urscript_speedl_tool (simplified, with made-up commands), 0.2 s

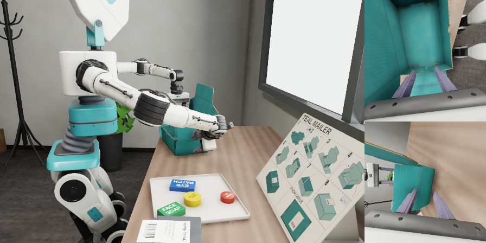R 63 395 1106, -26 55 79, 17 83 -53, 55. L -24 380 1395, 2 100 0, -95 2 -32, 64. Base. Camera 1249, 0 26 97, 100 -1 0

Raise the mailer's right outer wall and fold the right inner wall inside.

right: speedl(in_tool([-0.001, -0.095, 0.087, -0.27, 0.01, -0.01]), a=5)
right: rq_move(125)
left: speedl(in_tool([0.000, 0.000, 0.000, 0.00, 0.00, 0.00]), a=5)
left: rq_move(126)
set_base([0.000, 0.000, 0.00])
